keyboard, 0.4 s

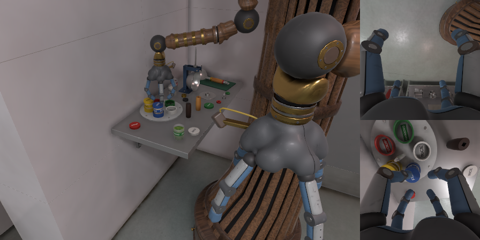R -106 600 1205, 0 100 1, 13 1 -99, 63, tips 0 -42 179, 41 0 178, 0 41 178, -41 0 178. L 164 372 322, 0 100 0, -33 0 95, 195, tips 0 110 179, 110 0 179, 0 -110 179, -110 0 179. Base. Camera 733, 0 53 85, 100 1 0

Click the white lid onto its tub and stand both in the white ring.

R> d71 f9 s61 e9 middle 0 1 0 ring 0 0 1
